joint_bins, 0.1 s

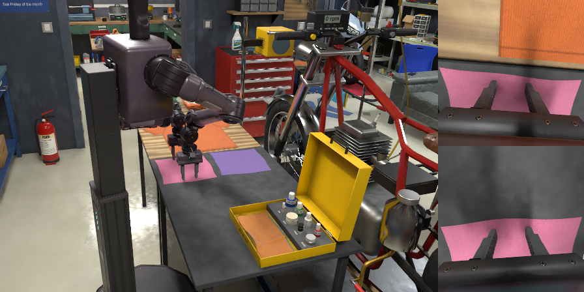R joints 60 -3 -115 83 -64 -27 98, 274 70 17, 0 -1 -100, -98 19 0, 50. L joints -23 -3 15 107 -27 -83 -89, 315 273 17, 0 0 -100, 98 -20 0, 50. Torso joints 889. Base. Camera -396 -1343 897, 46 78 -42, 87 -49 2

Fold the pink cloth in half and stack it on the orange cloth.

128 129 128 128 128 128 128 116 128 128 127 128 128 128 129 117 128 128 128 128
